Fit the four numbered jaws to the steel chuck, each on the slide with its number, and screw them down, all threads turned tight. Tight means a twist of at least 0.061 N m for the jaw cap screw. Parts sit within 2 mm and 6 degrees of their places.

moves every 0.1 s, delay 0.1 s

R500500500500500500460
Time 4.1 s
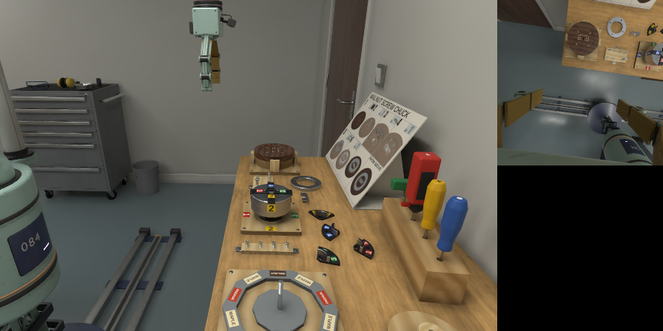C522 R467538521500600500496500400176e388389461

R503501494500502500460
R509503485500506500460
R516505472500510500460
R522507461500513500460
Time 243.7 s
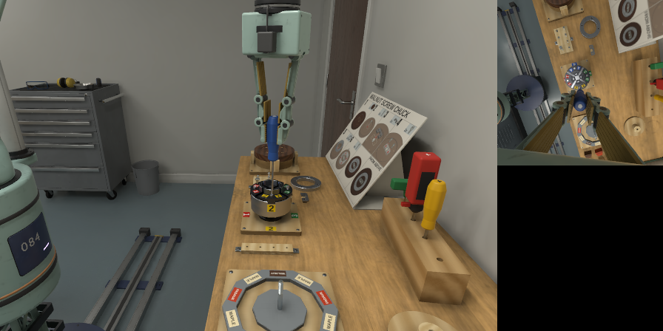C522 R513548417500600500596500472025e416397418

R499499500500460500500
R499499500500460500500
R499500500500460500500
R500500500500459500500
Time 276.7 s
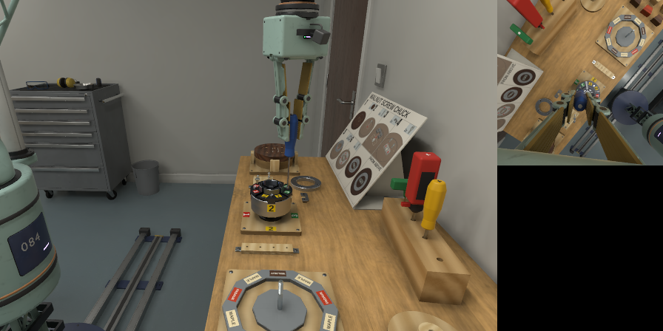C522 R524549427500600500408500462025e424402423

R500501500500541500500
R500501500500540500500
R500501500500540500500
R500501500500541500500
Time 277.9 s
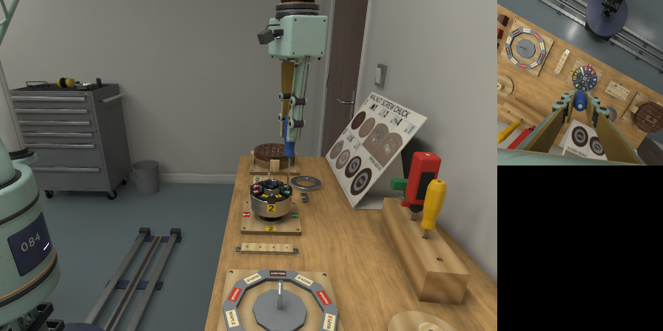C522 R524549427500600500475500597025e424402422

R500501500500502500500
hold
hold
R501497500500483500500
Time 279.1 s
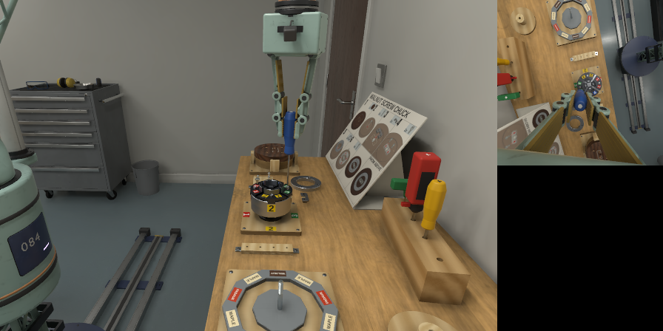C522 R524548427500600500403500525025e423402422

R501499499500459500500
R500500500500459500500
R500500500500460500500
R500500500499460500500
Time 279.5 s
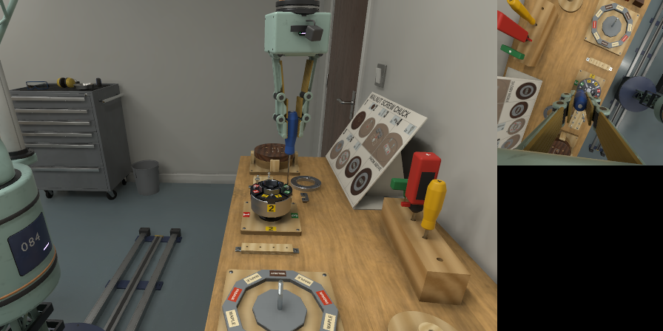C522 R524548427500600500404500472025e423402422

R501500500500460500500
R500500501500460500500
R500500500500459500500
R500499500500459500500
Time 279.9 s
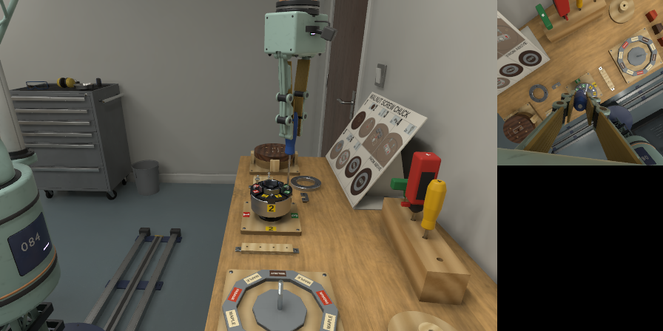C522 R524548427500600500444500417025e424402422

R501499500500460500500
R500500501500460500500
R500500501500460500500
R500500500500460500500
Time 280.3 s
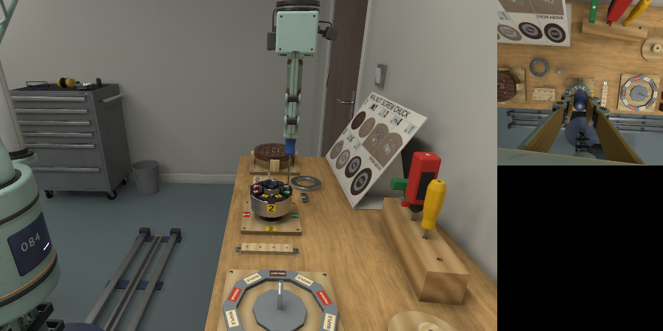C522 R524548427500600500502500400025e424402423

R500500500500460500500
R500500500500459500500
R500499500500460500500
R500499500500460500500
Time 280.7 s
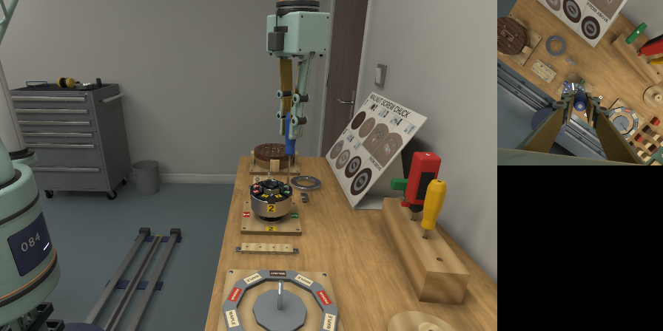C522 R524548427500600500553500415025e424402423

R500500501500460500500
R500500501500459500500
R499500500500459500500
R499500500500460500500
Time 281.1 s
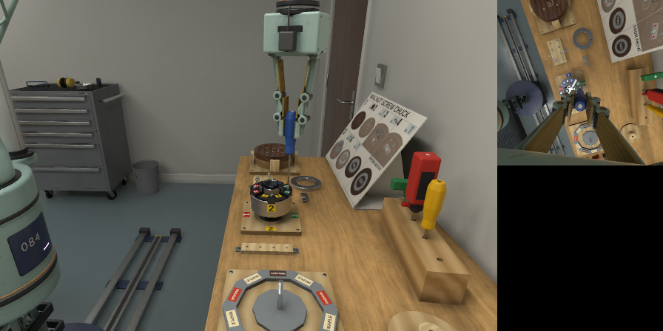C522 R524548427500600500592500462025e424402423

R500500500500460500500
R500500500500460500500
R500500500500460500500
R499499500500459500500
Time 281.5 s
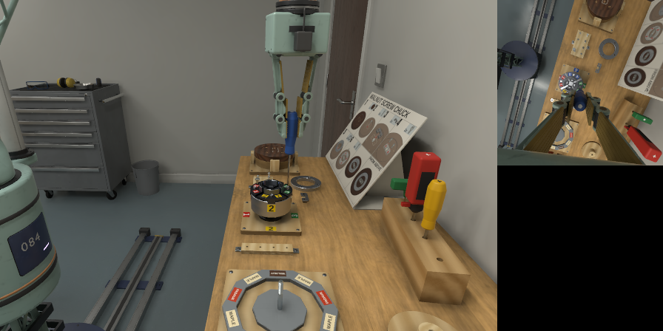C522 R524548427500600500596500530025e424402423

R500499500500459500500
R500501500500460500500
R500502500500463500500
R500504500500477500500
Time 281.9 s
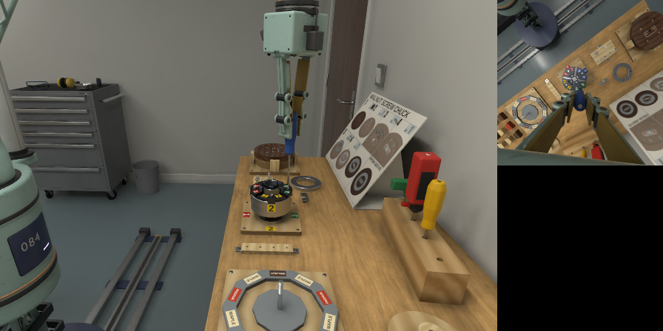C522 R524548427500600500566500575025e424402423

R500504500500492500500
R500503500
hold
hold
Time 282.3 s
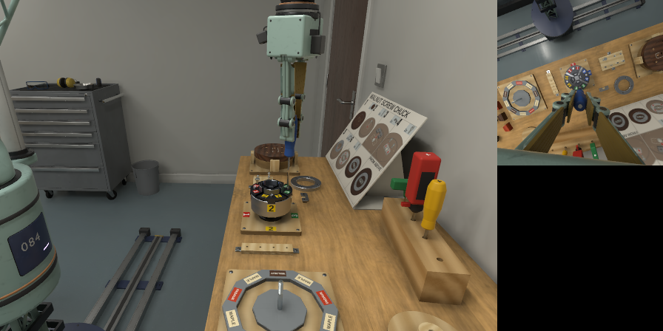C522 R524549427500600500550500587025e424402423

R500500500500517500500
R500501500500534500500
R501501500500540500500
R501501500500540500500
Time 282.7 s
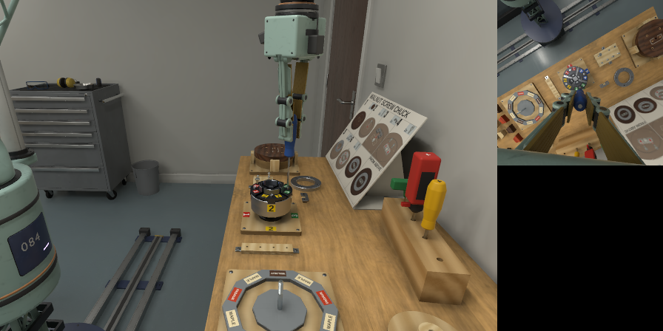C522 R524549427500600500570500572025e424402423

R500501500500540500500
R500501500500540499500
R500501500500541499500
R501501500500541500500
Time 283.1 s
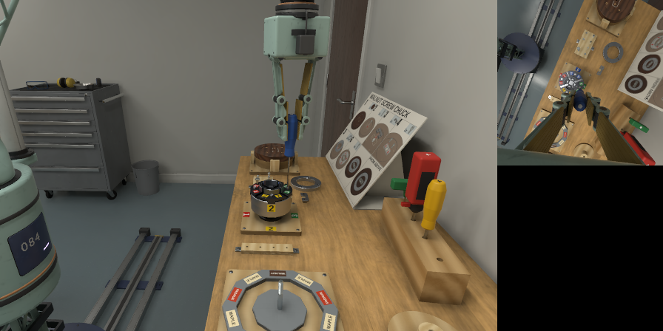C522 R524549427500600500599500511025e424402423

R501501500500540500500
R500501500500540500500
R500501499500541500500
R500501499500541500500
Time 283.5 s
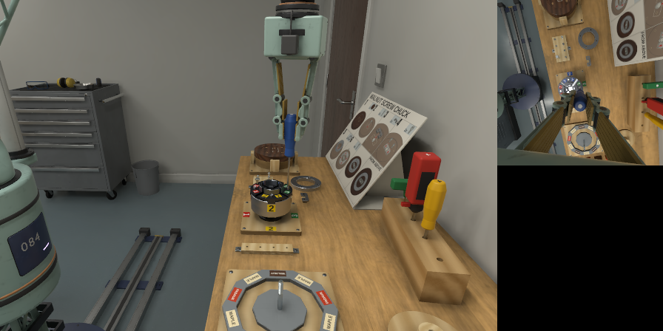C522 R524549427500600500591500458025e424402423

R500501500500540500500
R500501500500540500500
R500501500500541500500
R500501499500541500500
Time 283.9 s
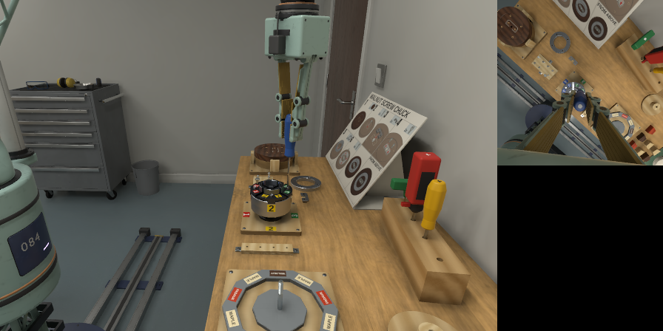C522 R524550427500600500543500410025e424402423

R500501500500540500500
R500501500500540500500
R500501500500540500500
R500501499500540500500
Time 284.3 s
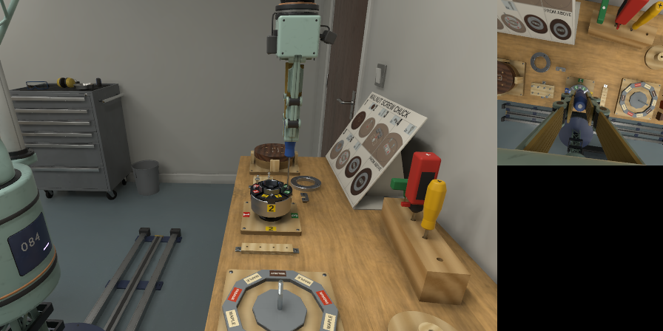C522 R524550427500600500483500402025e424402423

R500501499500541500500
R500501500500541500500
R500501500500540500500
R500501500500540500500
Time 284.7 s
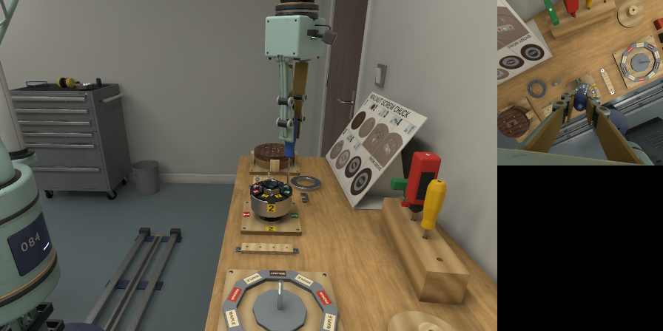C522 R524550427500600500434500425025e424402422

R500501500500540500500
R500501500500541500500
R500501500500541500500
R500501500500540500500
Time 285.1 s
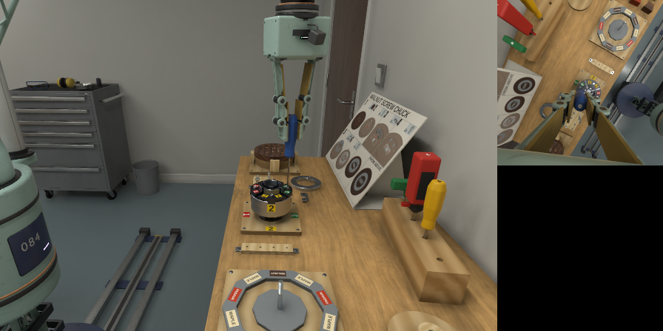C522 R524550427500600500403500477025e424402422

R500501500500540500500
R500501500500541500500
R499501500500541500500
R500501500500540500500
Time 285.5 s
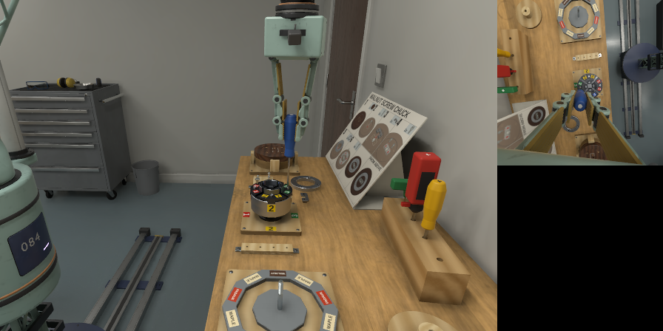C522 R524550427500600500407500538025e424402422

R500501500500540500500
R500501501500539500500
R500501501500535500500
R500501500500529500500
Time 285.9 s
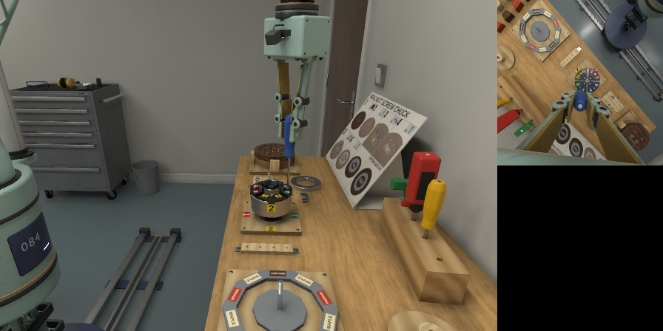C522 R524550427500600500445500584025e424402422

R500501500500521500500
R500501500500514500500
R500501500500507500500
hold
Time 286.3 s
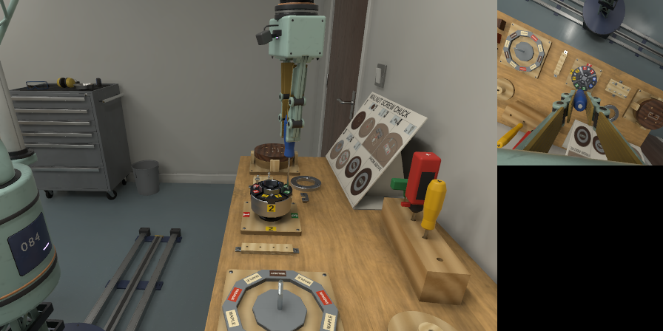C522 R524550427500600500478500598025e424402423

hold
R500497500500482500500
R500494500500465500500
R500494500500460500500
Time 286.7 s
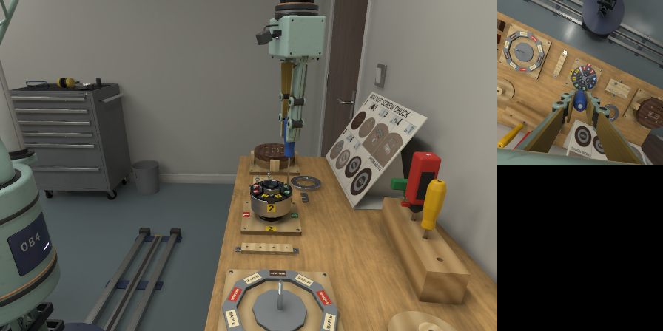C522 R524549427500600500469500595025e424402422

R500498500500460500500
R501500500500460500500
R500500500500460500500
R500499499500460500500
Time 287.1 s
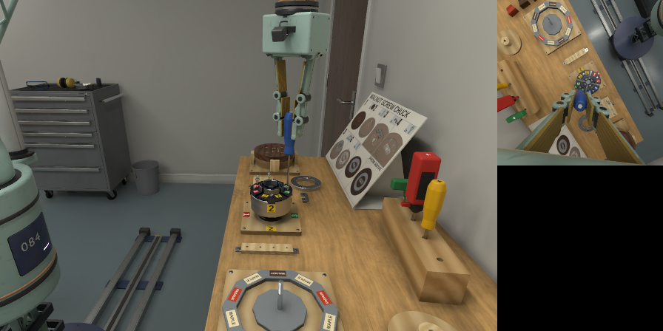C522 R524548427500600500420500560025e423402422

R500500499500460500500
R500500500500460500500
R501500500500460500500
R501500500500459500500
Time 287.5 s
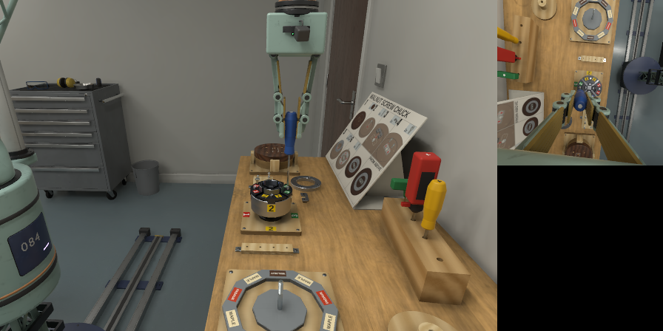C522 R524548427500600500400500495025e423402422

R500500500500459500500
R500500500500460500500
R500499500500460500500
R501499500500460500500
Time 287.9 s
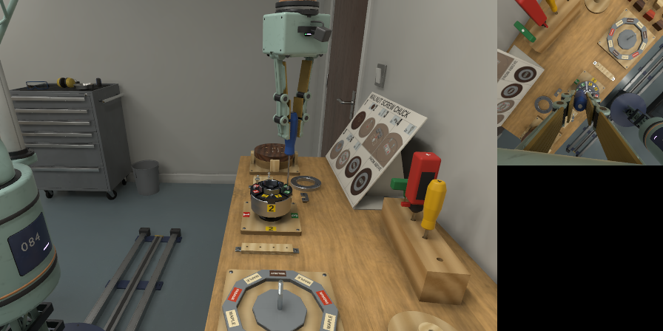C522 R524548427500600500417500444025e424402422

R500500500500460500500
R500500500500459500500
R500500501500459500500
R500499501500460500500
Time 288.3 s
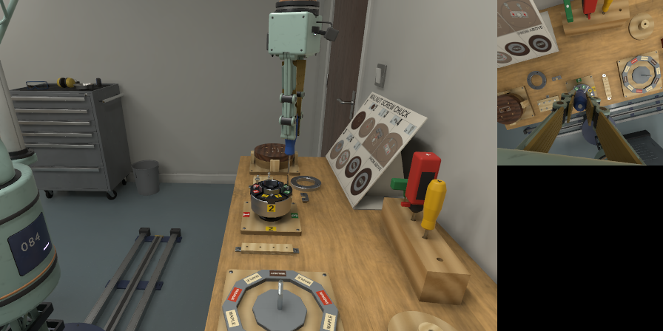C522 R524548427500600500472500404025e424402422

R500500500500460500500
R500500500500460500500
R500500500500460500500
R500500500500459500500
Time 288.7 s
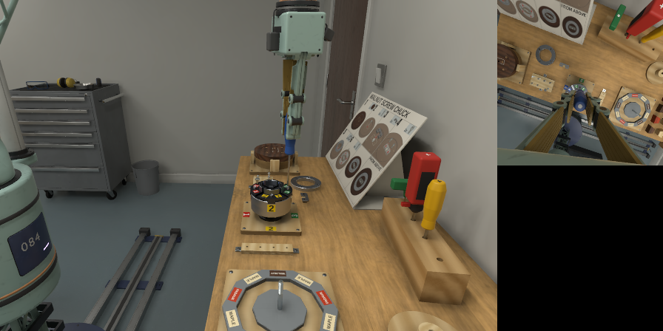C522 R524548427500600500532500405025e424402422

R500500500500459500500
R500500501500460500500
R500499501500460500500
R500499500500460500500
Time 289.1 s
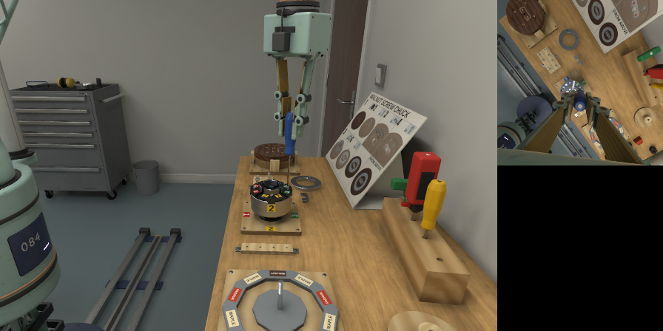C522 R524548427500600500581500442025e424402423

R500500500500460500500
R499500500500459500500
R499500500500459500500
R500499500500460499500
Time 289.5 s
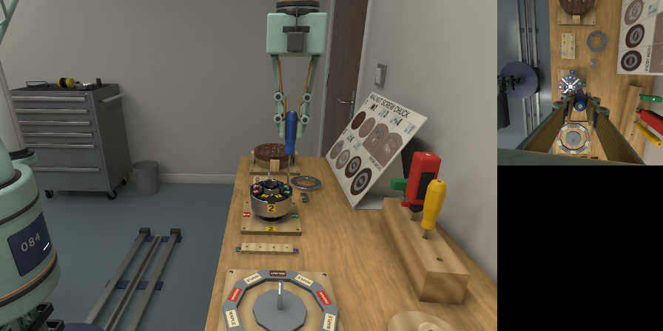C522 R524548427500600500600500492025e424402423

R500500500500460500500
R500500500500460500500
R500500500500460500500
R499500500500460500500
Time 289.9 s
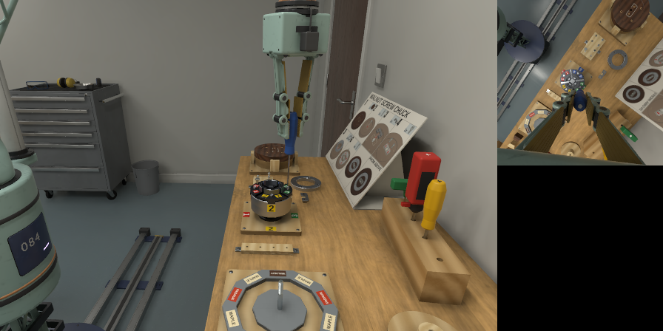C522 R524548427500600500582500557025e424402423

R500502500500462500500
R500504500500476500500
R500504500
R500502500
